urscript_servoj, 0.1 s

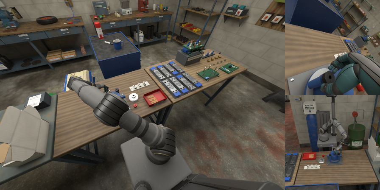R joints -52 41 -29 73 -19 72 98, 528 184 134, 0 0 -100, 47 -88 0, 36, tips 13 14 104, 20 63 105, 5 64 105. Torso joints 513. Base. Camera 8 126 659, 56 -28 -78, -45 -89 0
servoj([-0.9128, 0.7096, -0.5104, 1.2778, -0.3387, 1.2520, 1.7082])
rq_move(140)
set_thumb([0.013, 0.014, 0.104])
set_index([0.020, 0.063, 0.105])
set_middle([0.005, 0.064, 0.105])
set_torso([0.513])
set_base([0.000, 0.000, 0.0000])

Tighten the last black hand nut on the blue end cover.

servoj([-0.9019, 0.4561, -0.4513, 1.6431, -0.4949, 0.7728, 1.3081])
rq_move(135)
set_index([0.020, 0.064, 0.105])
